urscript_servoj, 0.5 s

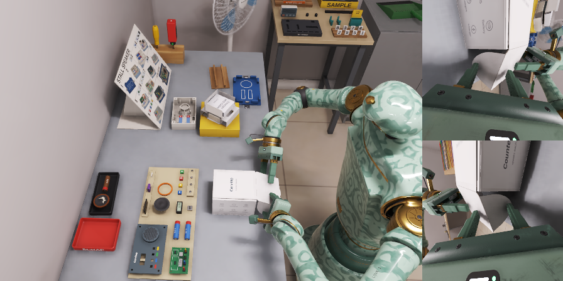R joints 50 48 -48 127 -118 67 -154, 430 -60 64, 12 79 -60, 30 -61 -74, 61. L joints 98 54 -105 127 -97 29 -136, 429 50 66, 11 -79 -60, -29 -60 74, 62. Torso joints 230. Base. Camera 619 699 1126, 1 -66 -75, -100 -3 1
servoj([0.8641, 0.8326, -0.8323, 2.2143, -2.0616, 1.1736, -2.6836]) # right
rq_move(114) # right
servoj([1.7134, 0.9366, -1.8280, 2.2100, -1.6891, 0.5030, -2.3802]) # left
rq_move(112) # left
set_torso([0.230])
set_base([0.000, 0.000, 0.0000])

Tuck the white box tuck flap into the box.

servoj([0.8585, 0.8284, -0.8384, 2.2075, -2.0652, 1.1551, -2.7123]) # right
servoj([1.7217, 0.9223, -1.8478, 2.2026, -1.6954, 0.4817, -2.3926]) # left
set_base([0.000, 0.000, -0.0001])
